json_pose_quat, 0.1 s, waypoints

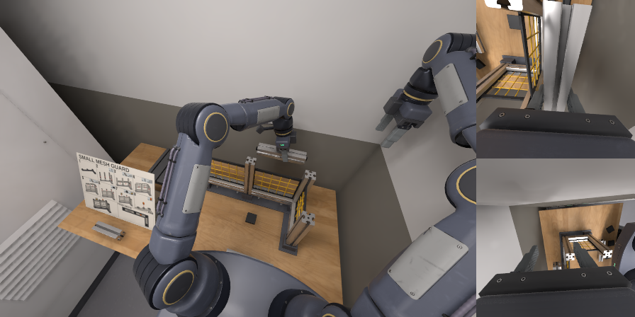R 566 -281 492, 0 0 -100, -100 0 0, 70. L 575 -21 305, 0 -28 -96, 100 1 0, 40. Base. Camera 49 23 839, 63 20 -75, 31 -95 0
{"right": {"position": [0.566, -0.281, 0.492], "rotation": [0.001, -0.707, 0.707, 0.001], "gripper": 0.070}, "left": {"position": [0.575, -0.021, 0.305], "rotation": [0.099, 0.697, 0.703, -0.099], "gripper": 0.040}, "base": [0.000, 0.000, 0.000]}

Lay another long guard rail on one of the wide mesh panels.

{"left": {"position": [0.548, -0.027, 0.348], "rotation": [0.096, 0.702, 0.699, -0.097], "gripper": 0.000}}
